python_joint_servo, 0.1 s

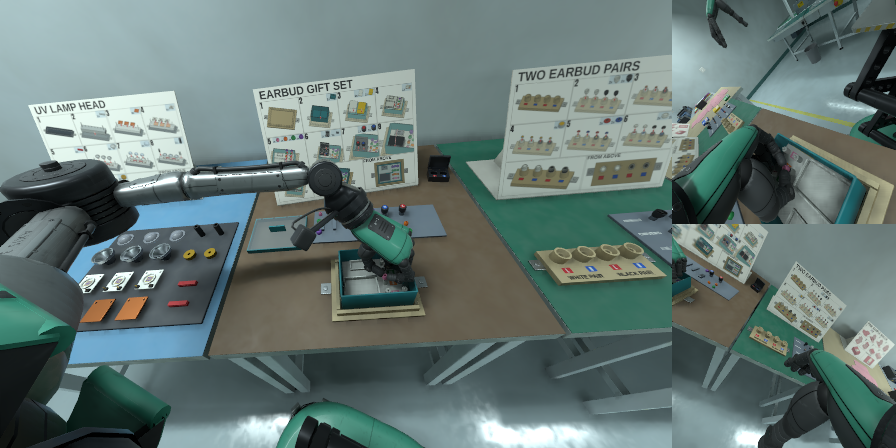R joints 92 135 -57 132 120 -68 -10, 302 -422 235, 0 0 -100, 98 21 0, 96, tips 15 -12 123, 21 106 124, 4 106 125, -13 107 122, -28 104 102. L joints 90 56 -88 119 107 -53 -42, 398 49 44, -1 -8 -100, 11 99 -8, 0, tips 17 -35 106, 19 -55 108, 7 -43 70, -10 -40 63, -21 -40 57. Torso joints 180. Base. Camera 171 32 424, 62 30 -72, 36 -93 -8
right.servo_j([1.608, 2.350, -0.993, 2.311, 2.086, -1.179, -0.177])
right.gripper.move(0.096)
right.move_thumb(0.015, -0.012, 0.123)
right.move_index(0.021, 0.106, 0.124)
right.move_middle(0.004, 0.106, 0.125)
right.move_ring(-0.013, 0.107, 0.122)
right.move_little(-0.028, 0.104, 0.102)
left.servo_j([1.572, 0.972, -1.530, 2.081, 1.868, -0.929, -0.736])
left.gripper.move(0.000)
left.move_thumb(0.017, -0.035, 0.106)
left.move_index(0.019, -0.055, 0.108)
left.move_middle(0.007, -0.043, 0.070)
left.move_ring(-0.010, -0.040, 0.063)
left.move_little(-0.021, -0.040, 0.057)
torso.move(0.180)
base.move(0.000, 0.000, 0.000)

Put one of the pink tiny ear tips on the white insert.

left.servo_j([1.564, 0.967, -1.534, 2.075, 1.860, -0.923, -0.740])
left.move_thumb(0.017, -0.036, 0.105)
left.move_index(0.019, -0.054, 0.107)
left.move_middle(0.007, -0.043, 0.071)
